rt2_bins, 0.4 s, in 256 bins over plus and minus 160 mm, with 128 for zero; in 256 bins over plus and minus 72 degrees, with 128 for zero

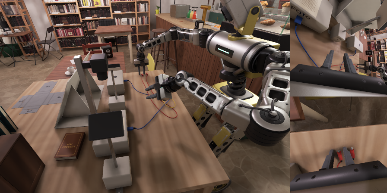R 399 -517 16, 0 0 -100, -100 -3 0, 29. L 489 -2 155, 54 -60 -59, -14 -75 64, 32. Base. Camera 653 577 556, -20 -80 -57, -96 27 -3

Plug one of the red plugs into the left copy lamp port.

0 128 128 127 127 127 128 255 128 128 128 128 128 128 181 128 128 128
